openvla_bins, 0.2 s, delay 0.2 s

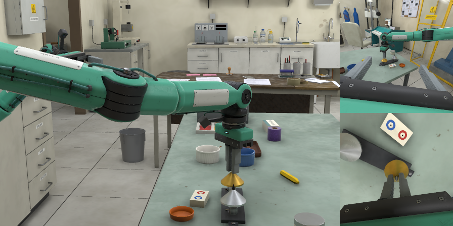R 176 154 1246, 1 97 22, -52 -19 83, 13. L -280 -160 1475, 72 21 -66, -70 25 -67, 110. Camera 509, -1 -98 -22

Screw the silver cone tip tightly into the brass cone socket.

128 128 128 128 135 130 23 128 128 128 128 128 128 255
